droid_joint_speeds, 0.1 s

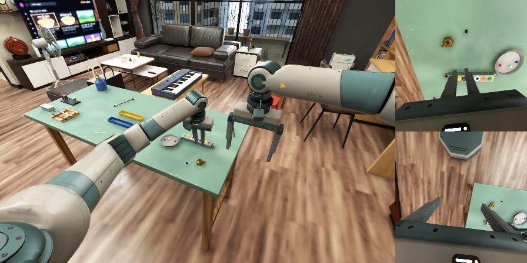R joints 101 4 -99 80 -77 84 -105, 616 82 1016, 0 0 -100, 0 100 0, 128. L joints 57 34 -46 79 50 -95 38, 752 330 859, 21 3 -98, -17 99 0, 23. Torso joints 709. Camera 135 40 1447, 71 35 -61, 44 -90 0

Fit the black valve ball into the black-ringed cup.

[0.00, 0.00, 0.00, -0.01, 0.00, 0.00, -0.01, 0.00, -0.33, 0.33, 0.13, 0.76, 0.10, -0.15, 0.32, 0.82, 0.000]
